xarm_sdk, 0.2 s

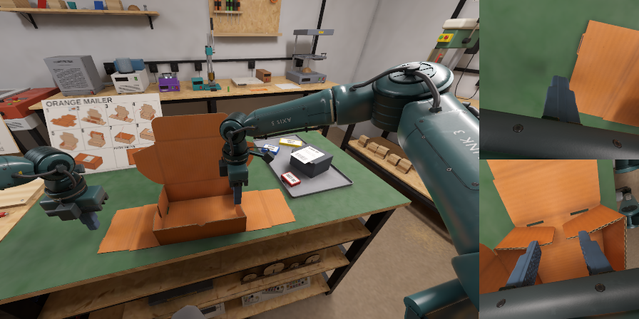R 483 -102 84, -2 1 -100, -100 9 2, 51. L 499 295 44, 1 4 -100, -6 -100 -4, 0. Base. Camera 112 -20 472, 79 -20 -57, -24 -97 0
right.set_servo_cartesian([482.6, -102.2, 84.3, 178.7, 0.5, -95.4])
right.set_gripper_position(392)
left.set_servo_cartesian([498.7, 294.9, 44.4, -177.9, -0.3, -3.3])
left.set_gripper_position(0)
base.move(0.0, 0.0, 0.0)

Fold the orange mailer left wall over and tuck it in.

right.set_servo_cartesian([480.9, -105.7, 66.5, 177.7, 0.0, -95.4])
right.set_gripper_position(416)
left.set_servo_cartesian([500.4, 293.5, 20.1, -177.9, -0.1, -3.3])
base.move(-0.1, 0.0, 0.0)
